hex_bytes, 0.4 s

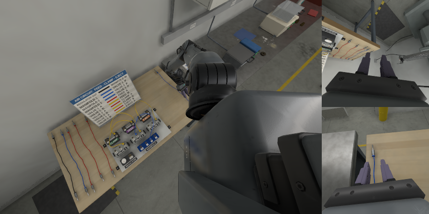R 223 888 486, 46 73 -51, -71 -4 -70, 31. L -155 751 -327, -68 73 5, -23 -16 -96, 31. Base. Head -87 67. Camera 967, 0 92 39, 100 0 0

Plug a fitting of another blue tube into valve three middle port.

7BB7B78C784B80181BAA3800800800800800800AAF800800800800800
